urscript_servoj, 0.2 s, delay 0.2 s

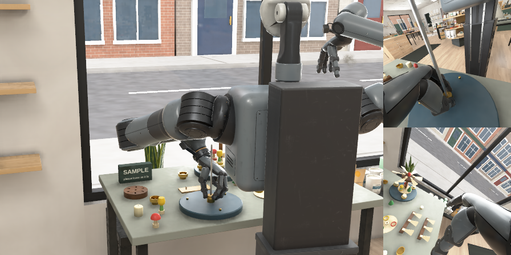R joints 36 112 -3 122 103 -76 41, 491 -322 455, 0 0 -100, 100 0 0, 96, tips 17 -13 122, 29 106 123, 6 107 125, -18 107 121. L joints 54 46 -63 92 113 -90 -63, 428 107 46, -35 20 -91, 54 84 -2, 15, tips 20 -29 123, 25 -59 124, 6 -63 124, -14 -43 56. Torso joints 675. Base. Camera -1096 449 670, 96 -17 -24, -17 -98 1
servoj([0.6297, 1.9516, -0.0521, 2.1341, 1.7976, -1.3278, 0.7101]) # right
rq_move(0) # right
set_thumb([0.017, -0.013, 0.122]) # right
set_index([0.029, 0.106, 0.123]) # right
set_middle([0.006, 0.107, 0.125]) # right
set_ring([-0.018, 0.107, 0.121]) # right
servoj([0.9493, 0.7977, -1.1008, 1.6029, 1.9763, -1.5788, -1.1067]) # left
rq_move(215) # left
set_thumb([0.020, -0.029, 0.123]) # left
set_index([0.025, -0.059, 0.124]) # left
set_middle([0.006, -0.063, 0.124]) # left
set_ring([-0.014, -0.043, 0.056]) # left
set_torso([0.675])
set_base([0.000, 0.000, 0.0000])

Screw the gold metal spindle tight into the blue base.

servoj([0.6272, 1.9741, -0.0619, 2.1317, 1.8132, -1.3069, 0.7015]) # right
servoj([0.9645, 0.7734, -1.1112, 1.5837, 1.9688, -1.6179, -1.1448]) # left
rq_move(255) # left
set_thumb([0.016, -0.061, 0.109]) # left
set_index([0.024, -0.045, 0.118]) # left
set_middle([0.006, -0.046, 0.116]) # left
set_base([0.000, 0.000, -0.0011])
